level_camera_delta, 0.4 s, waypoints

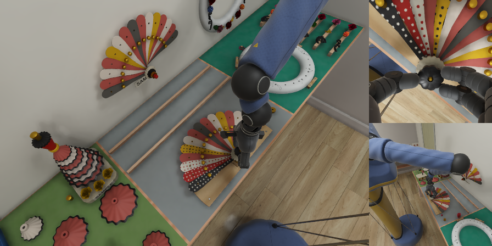R 155 732 298, -1 100 0, 7 0 100, 30, tips 0 -28 159, 15 25 160, -15 25 160. Base. Camera 1590, -6 86 51, 100 8 0

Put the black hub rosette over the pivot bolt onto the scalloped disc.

R499523500500500500485t500504498i500496499m500496499 B500500500
